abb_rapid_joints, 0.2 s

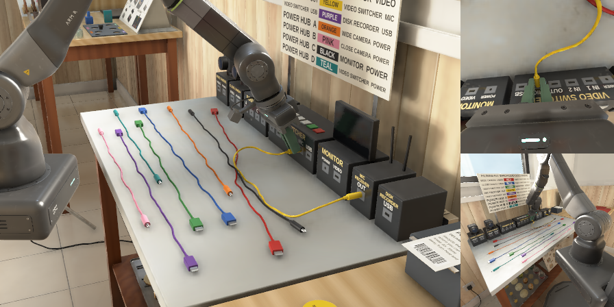R joints -15 49 82 8 23 -14, 677 109 52, 42 17 -89, -37 93 0, 11. Torso joints 430. Camera 548 -1053 534, -1 92 -40, 100 1 0
MoveAbsJ [-14.8,48.6,82.2,8.3,22.9,-13.6], vmax, fine, tool0;
g_MoveTo 10.7;
Set_torso [429.7];

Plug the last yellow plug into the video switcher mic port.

MoveAbsJ [-14.7,48.4,82.5,8.6,22.6,-14.0], vmax, fine, tool0;
g_MoveTo 25.7;
